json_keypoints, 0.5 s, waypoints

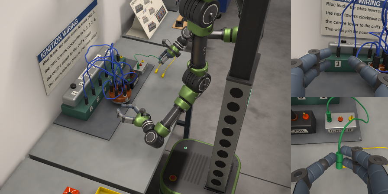R 357 -150 122, 61 -6 -79, 2 -100 8, 6, tips 0 -13 145, 12 10 147, -12 11 147. L 394 317 136, 98 -10 16, -10 -99 0, 28, tips 0 23 146, 12 -22 147, -12 -22 147. Base. Camera -206 1464 1420, 28 -68 -68, -93 -38 0
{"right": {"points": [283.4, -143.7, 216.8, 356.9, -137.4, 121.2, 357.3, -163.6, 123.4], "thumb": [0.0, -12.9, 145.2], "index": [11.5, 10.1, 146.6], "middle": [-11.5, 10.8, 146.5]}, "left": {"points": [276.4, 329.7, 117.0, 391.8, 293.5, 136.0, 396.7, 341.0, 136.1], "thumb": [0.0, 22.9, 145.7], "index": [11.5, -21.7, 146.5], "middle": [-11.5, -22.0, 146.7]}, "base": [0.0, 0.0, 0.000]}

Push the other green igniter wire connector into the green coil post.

{"right": {"points": [275.2, -80.1, 222.1, 390.2, -76.2, 186.6, 389.7, -96.1, 188.4], "thumb": [0.0, -7.1, 142.9], "index": [11.5, 5.3, 144.6], "middle": [-11.5, 5.9, 145.3]}, "left": {"points": [276.6, 329.6, 117.0, 391.9, 293.7, 135.9, 396.9, 340.8, 136.0], "index": [11.5, -21.1, 146.4]}, "base": [0.0, 0.2, 0.000]}
